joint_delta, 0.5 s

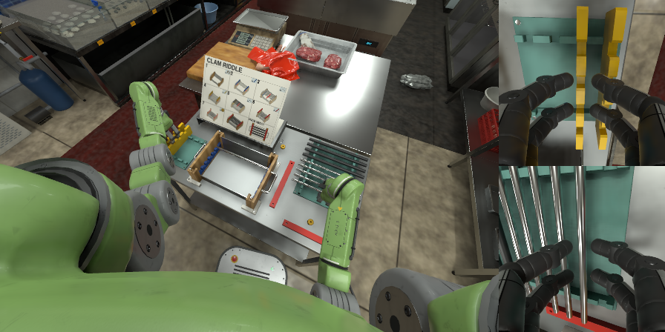R joints 3 -29 39 97 144 102 -22, 457 -235 58, 36 -9 -93, -90 22 -38, 18, tips 18 -16 146, 18 17 147, -18 17 147, -18 -17 147. L joints 34 35 22 42 139 121 1, 553 511 99, 1 0 -100, 24 97 0, 17, tips 18 17 146, 18 -17 147, -18 -17 147, -18 17 146. Torso joints 767. Base. Head 13 60. Camera 98 17 789, 49 11 -87, 23 -97 0

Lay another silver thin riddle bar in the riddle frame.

R506541457450534430524501t500501500i500500500m500500500r500500500 L500500500500500500500501t500500500i500500500m500500500r500500500 B500500500 E499499
